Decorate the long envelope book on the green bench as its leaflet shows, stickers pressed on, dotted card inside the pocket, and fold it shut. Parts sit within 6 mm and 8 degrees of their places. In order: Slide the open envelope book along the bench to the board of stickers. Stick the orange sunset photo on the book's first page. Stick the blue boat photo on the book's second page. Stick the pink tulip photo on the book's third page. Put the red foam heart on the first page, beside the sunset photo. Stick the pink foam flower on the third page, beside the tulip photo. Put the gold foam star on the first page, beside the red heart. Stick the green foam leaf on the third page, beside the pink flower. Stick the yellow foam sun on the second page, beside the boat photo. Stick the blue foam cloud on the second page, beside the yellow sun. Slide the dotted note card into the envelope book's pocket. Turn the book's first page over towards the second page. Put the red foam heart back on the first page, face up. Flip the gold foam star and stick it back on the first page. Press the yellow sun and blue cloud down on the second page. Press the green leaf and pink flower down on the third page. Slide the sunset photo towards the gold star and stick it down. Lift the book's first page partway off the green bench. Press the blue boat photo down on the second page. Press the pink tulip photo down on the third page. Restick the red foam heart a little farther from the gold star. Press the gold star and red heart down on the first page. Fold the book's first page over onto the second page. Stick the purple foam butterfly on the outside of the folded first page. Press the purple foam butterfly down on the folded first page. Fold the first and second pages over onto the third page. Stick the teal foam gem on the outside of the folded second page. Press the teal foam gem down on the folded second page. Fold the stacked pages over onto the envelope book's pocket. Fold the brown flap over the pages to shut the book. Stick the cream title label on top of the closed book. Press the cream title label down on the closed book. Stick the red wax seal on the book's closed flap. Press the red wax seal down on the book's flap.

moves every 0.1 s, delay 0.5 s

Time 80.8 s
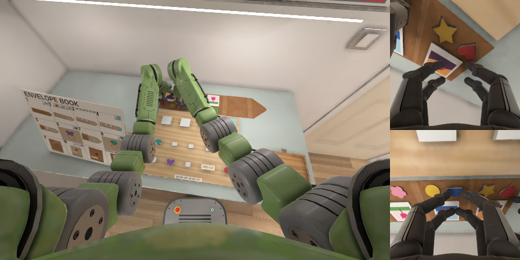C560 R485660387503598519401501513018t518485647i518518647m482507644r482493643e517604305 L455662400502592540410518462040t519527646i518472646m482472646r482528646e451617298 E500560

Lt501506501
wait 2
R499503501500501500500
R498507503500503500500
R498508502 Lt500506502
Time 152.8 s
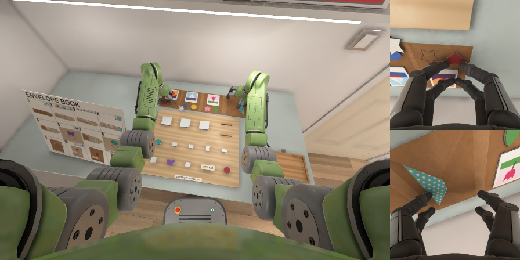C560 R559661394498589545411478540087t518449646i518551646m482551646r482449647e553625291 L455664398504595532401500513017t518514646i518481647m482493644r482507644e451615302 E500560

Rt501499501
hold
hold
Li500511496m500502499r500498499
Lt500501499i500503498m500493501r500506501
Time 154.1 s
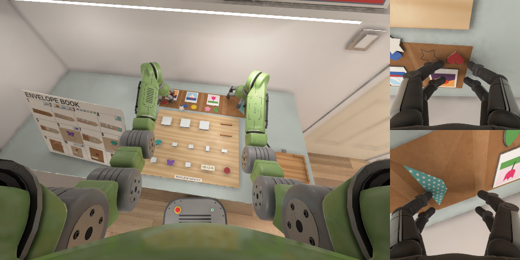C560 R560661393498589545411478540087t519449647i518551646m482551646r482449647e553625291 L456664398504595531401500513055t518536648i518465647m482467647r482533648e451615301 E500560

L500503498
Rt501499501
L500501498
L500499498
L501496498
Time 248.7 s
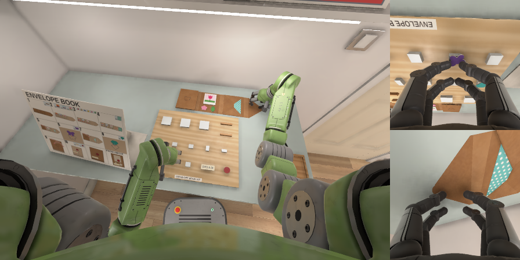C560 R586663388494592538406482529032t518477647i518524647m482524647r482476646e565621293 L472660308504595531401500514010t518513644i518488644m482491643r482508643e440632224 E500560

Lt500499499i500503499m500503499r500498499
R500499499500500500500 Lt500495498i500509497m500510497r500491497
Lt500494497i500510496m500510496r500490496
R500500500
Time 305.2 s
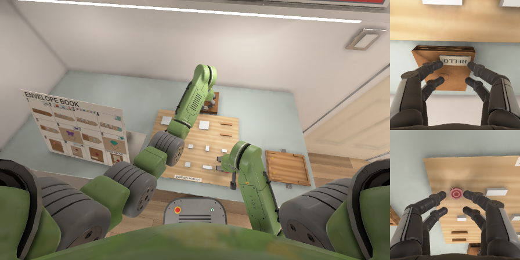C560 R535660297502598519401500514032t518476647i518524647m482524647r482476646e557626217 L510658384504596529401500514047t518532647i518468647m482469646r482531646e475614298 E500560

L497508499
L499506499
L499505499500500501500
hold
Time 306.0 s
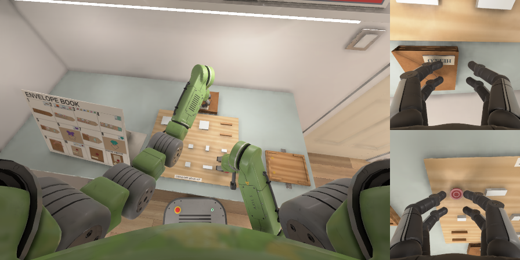C560 R535660297502598519401500514032t518476647i518524647m482524647r482476646e557626218 L503657385495595531401491512047t519532647i518469645m482468647r482532647e474614298 E500560

R498500502t500505500i500495500m500494500r500504500 L499502499
R497501504501499499500t500505500i500495500 L498498498i500497502
R498501504t500505500i500494500m500494500r500504500 L497491496
R499500501t500505500i500494500m500494500r500504500 L494485492500500500500
Rt500502500i500498500m500494500r500504500 L484486480499501498500i500501500
Rt500499500i500500499m500494500r500504501 L473490468497501496500i500502499
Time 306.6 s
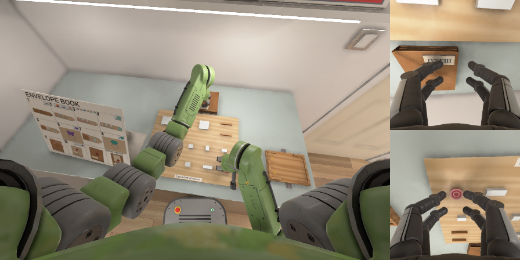C560 R535660297502598519401500514031t518477647i518524647m482523647r482477646e557626218 L503657385495595531401491512047t519532647i518469646m482468647r482532647e474614298 E500560

Rm500494500r500504501 L467494461496501496500
Rm500494500r500505500 L467495462496502496500
Rm500494500r500506500 L473499469497501497500
Rm500495500r500506500 L481502479497501498500
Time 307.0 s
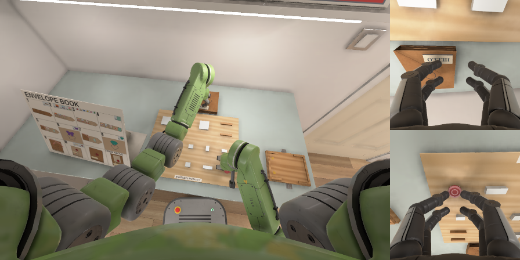C560 R534660298503598520401500513020t518483647i518518647m482516647r482481646e557627218 L501654383495595531401491512050t519532647i518466648m482468647r482532647e473614296 E500560

Rr500506500 L490503489498500499500
Rr500506500 L497501496
Rt500503499i500497499m500495498r500504498
Rt500507497i500492497m500490495r500509495
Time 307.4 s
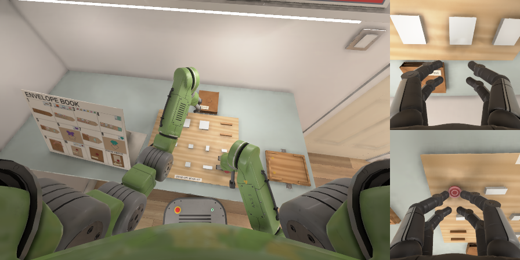C560 R534660298503598520401500513020t518482647i518518646m482509647r482486647e557627218 L490651369501596527401497514048t519532647i518468647m482468647r482532647e464622286 E500560

Rt500507498i500492498m500489495
R500499499t500504499i500495499m500492496r500507497
R500498499t500501500i500498500m500494497r500505498
hold
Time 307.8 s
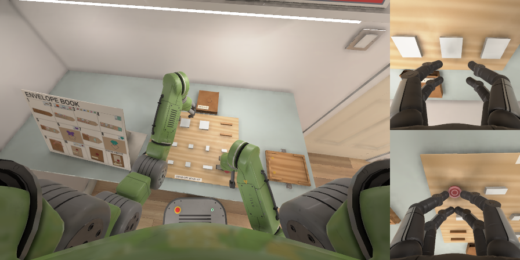C560 R534660298503598520401500513020t518482647i518518646m482506648r482492648e557627218 L485652363504597525401500515048t519532647i518468647m482468647r482532647e461624281 E500560

R499498499i500497499m500493497
R499495500r500506497
R499488502t500502499
R499482507
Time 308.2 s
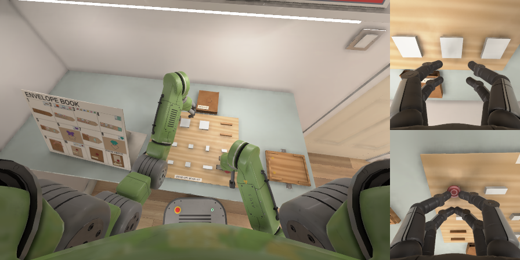C560 R534660298503598520401500513013t518486645i518514645m482504647r482493646e557627218 L485652363504597525401500514048t519532647i518468647m482468647r482532647e461624281 E500560

R496485525r500507497
R493492543
R491497553i500496499m500492497
R491498555t500503499i500495498m500491496r500508497
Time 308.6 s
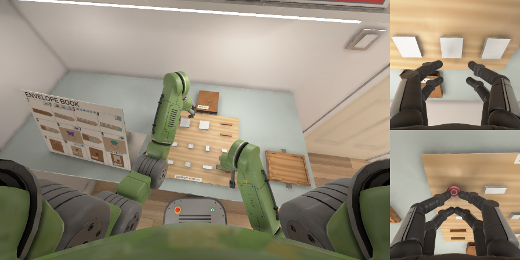C560 R534659298503598520401500513013t518486646i518514645m482504646r482492646e557626219 L485652363504597525401500514048t519532647i518468647m482468647r482532647e461624281 E500560

R492498554501501500500t500504499i500494498m500490496r500509496
R492497554m500490495r500510496
R491497553
R491498554
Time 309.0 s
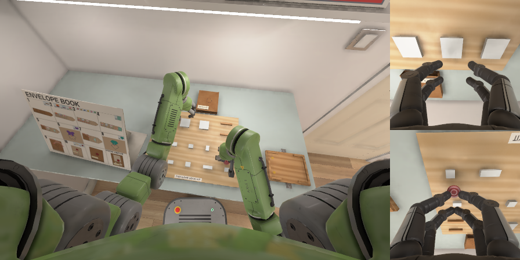C560 R533654309503598520401500513013t518486645i518514645m482504646r482492646e552626231 L485652364503597525401500514048t519532647i518468647m482468647r482532647e461624282 E500560

R492499554
R492498554
R491498554
R491498554
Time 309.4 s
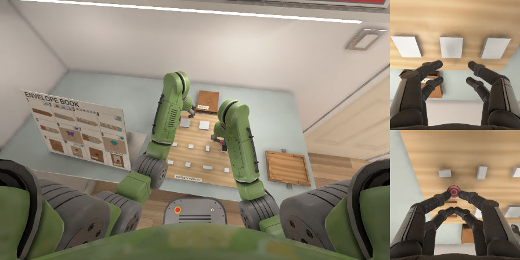C560 R529653335503598519401501514013t518486646i518514645m482504646r482492646e544625258 L485652363503597525401500514048t519532647i518468647m482468647r482532647e461624281 E500560

R491498554
R492498554
R492498553
R492499550
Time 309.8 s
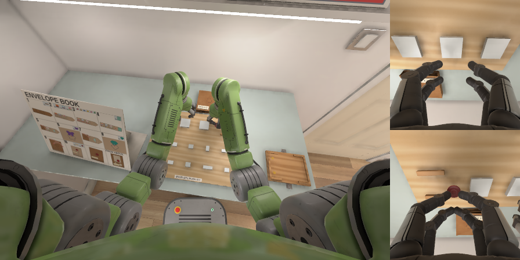C560 R526653355503598519401501514013t518486646i518514645m482503646r482492646e540622274 L485652363503597525401500514048t519532647i518468647m482468647r482532647e461624281 E500560

R493504537
R495508523
R497507510
R499502502
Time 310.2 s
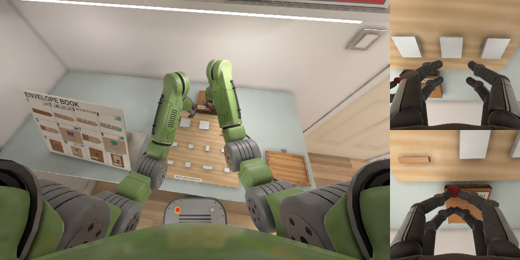C560 R522652381504598518401501514013t518486646i518514645m482503646r482492646e535612299 L485652363503597525401500514048t519532647i518468647m482468647r482532647e461624280 E500560

hold
hold
hold
hold
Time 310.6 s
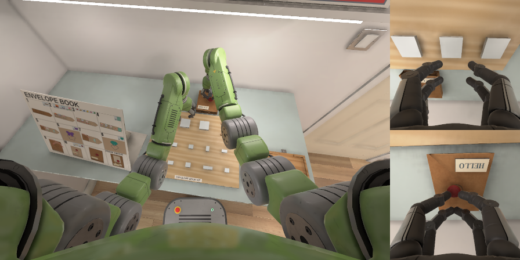C560 R520655395503598519401501514013t518486646i518514645m482503646r482492646e534604308 L485652363504597525401500514048t519532647i518468647m482468647r482532647e461624280 E500560

hold
R500500499
hold
R500499499500501500500
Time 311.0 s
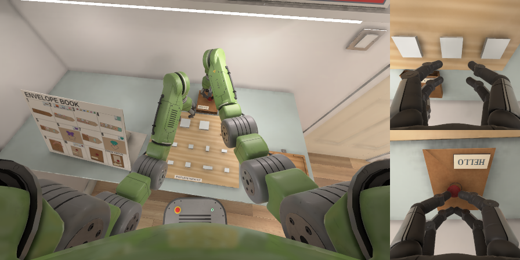C560 R520655396503598520401500514013t518486646i518514645m482503646r482492646e534605308 L485652363504597525401500514048t519532647i518468647m482468647r482532647e461624280 E500560

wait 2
R499504500
R498507500
R498507500
R499505499
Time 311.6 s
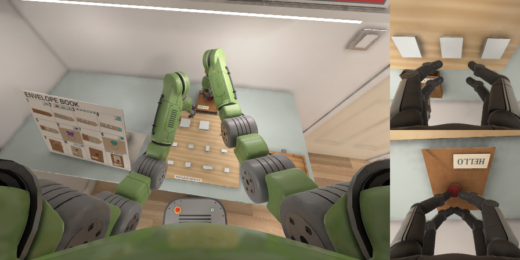C560 R520655396503598520401500515013t518486646i518514645m482503646r482492646e534605308 L485652363504597525401500514048t519532647i518468647m482468647r482532647e461624280 E500560

R500506499
R500506499
hold
hold
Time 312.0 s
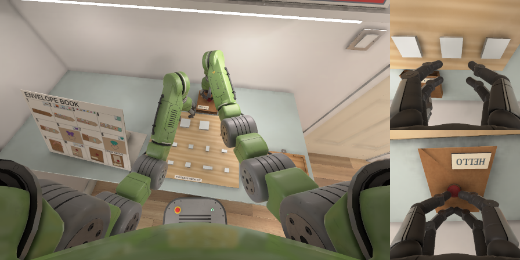C560 R519657396503598519401500515013t518486646i518514645m482503646r482492646e533605308 L485652363504597525401500514048t519532647i518468647m482468647r482532647e461624280 E500560

hold
hold
hold
R501503498t500503499i500495498m500493497r500508497
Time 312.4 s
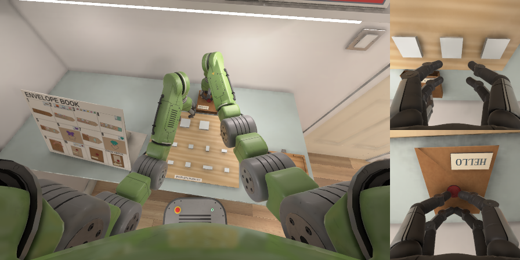C560 R519659397503598520401500515013t518486646i518514645m482503646r482492646e533605309 L485652363504597525401500514048t519532647i518468647m482468647r482532647e461624281 E500560

R501502498t500496500i500503500m500506499r500497499
R500501498t500489501i500511501m500519500r500485500
R500499498t500486501i500514501m500523500r500480500
R501495498t500486502i500512501m500519501r500483501
R502492498t500490501i500509501
R509491498500500497500t500497500i500503500
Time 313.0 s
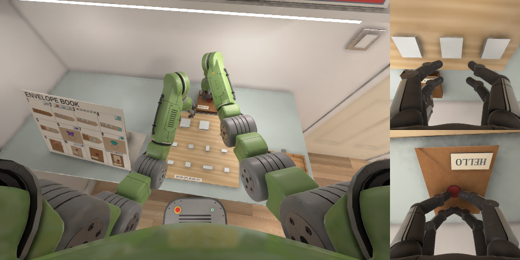C560 R519659397503598520401500515013t518486646i518514645m482504646r482492646e533605309 L485652363504597525401500514048t519532647i518468647m482468647r482532647e461624281 E500560

R516493497499500494500t500501500
R516498496499501493500i500499500
R513504497499501494500t500502500
R507507497
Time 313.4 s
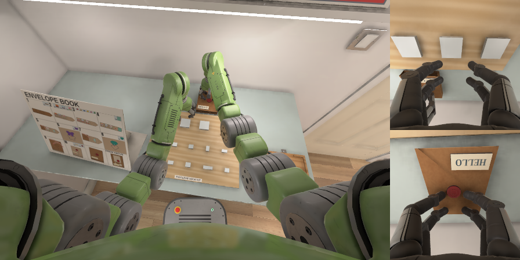C560 R519658396503598520401500515037t518473646i518525646m482524646r482475646e533605308 L485652363504597525401500514048t519532647i518468647m482468647r482532647e461624280 E500560

R503507498
R501506498
hold
Ri500501501
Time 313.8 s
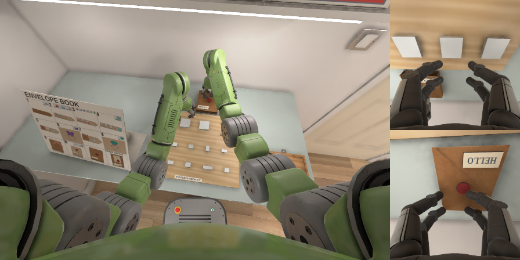C560 R525656395511598519401508515041t518471647i518528646m482527647r482472647e534605308 L485652363504597525401500514048t519532647i518468647m482468647r482532647e461624280 E500560

hold
hold
R502501498i500502502
R502497498
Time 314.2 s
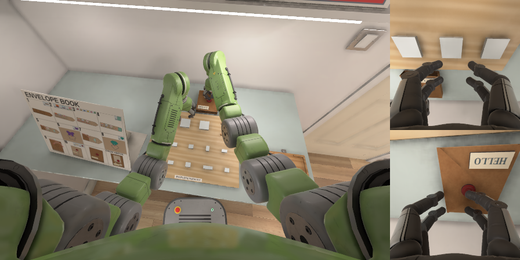C560 R526658396512598519402509516040t518472647i518527646m482527647r482472647e534605309 L485652363504597525401500514048t519532647i518468647m482468647r482532647e461624281 E500560

R503490497
R505481495
R514473489i500499500
R524469481i500499499
R530467477
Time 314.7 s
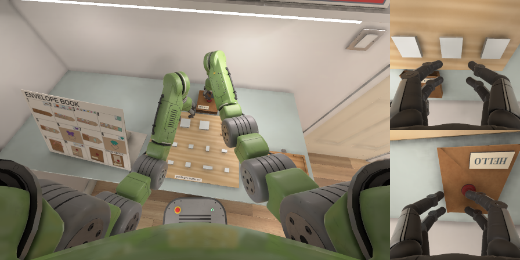C560 R526657395512598518402509515041t518472647i518529647m482527647r482472647e534605309 L485652363504597525401500514048t519532647i518468647m482468647r482532647e461624281 E500560

R531468477
R526475481
R519484486
R510493493
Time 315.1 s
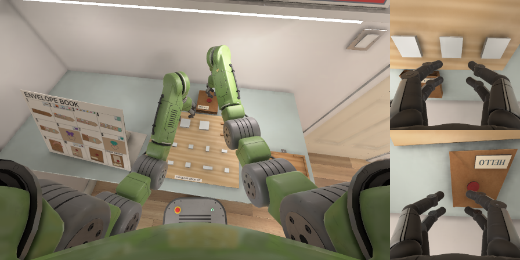C560 R532647391512597519402509515041t518472647i518529647m482528647r482472647e537606305 L485652363504597525401500514048t519532647i518468647m482468647r482532647e461624280 E500560

R503498497
hold
hold
hold
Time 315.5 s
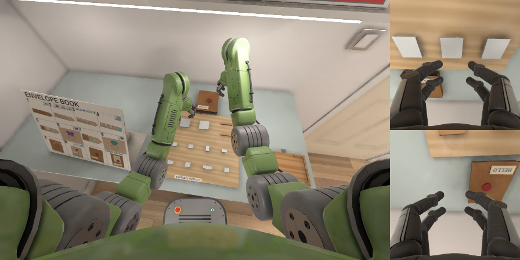C560 R542638384512597519402509515041t518472647i518528646m482528647r482472647e541606301 L485652363504597525401500514048t519532647i518468647m482468647r482532647e461624281 E500560

hold
R500498499
hold
hold
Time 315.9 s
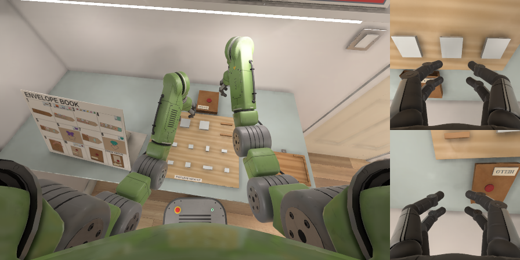C560 R544637383512598518402510515041t518472647i518528646m482528647r482472647e542606300 L485652363504597525401500514048t519532647i518468647m482468647r482532647e461624280 E500560

R500499498
hold
hold
R500500499
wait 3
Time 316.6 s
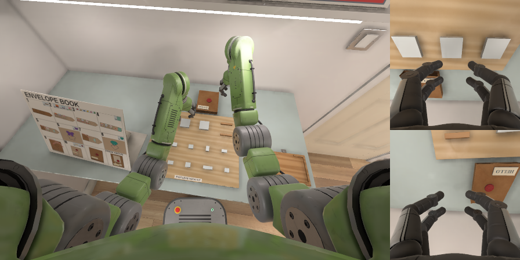C560 R544636383512598518402510515041t518472647i518528646m482528647r482472647e542605300 L485652363504597525401500514048t519532647i518468647m482468647r482532647e461624280 E500560

hold
hold
hold
hold
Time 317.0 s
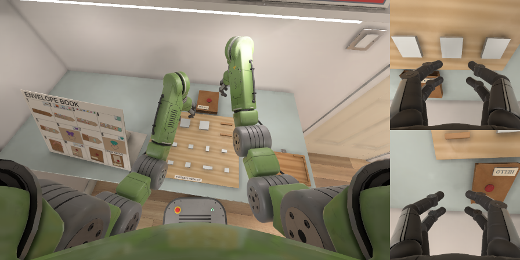C560 R544636383512598518402510515041t518472647i518528646m482528647r482472647e542606300 L485652363504597525401500514048t519532647i518468647m482468647r482532647e461624280 E500560

hold
hold
hold
hold
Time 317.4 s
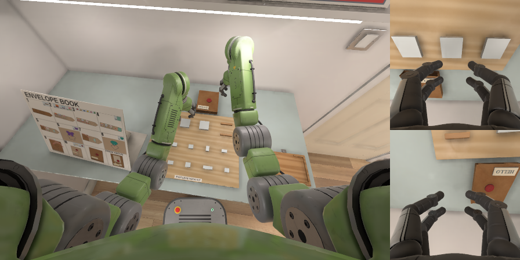C560 R544636383512598518402510515041t518472647i518528646m482528647r482472647e542606300 L485652363504597525401500514048t519532647i518468647m482468647r482532647e461624280 E500560

hold
hold
hold
hold
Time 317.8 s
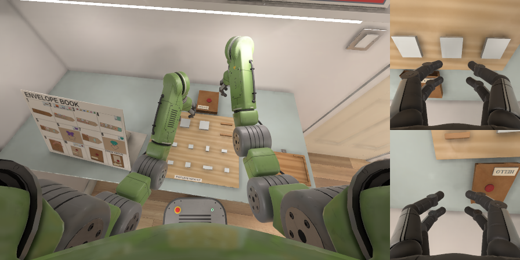C560 R544636383512598518402510515041t518472647i518528646m482528647r482472647e542606300 L485652363504597525401500514048t519532647i518468647m482468647r482532647e461624280 E500560

done
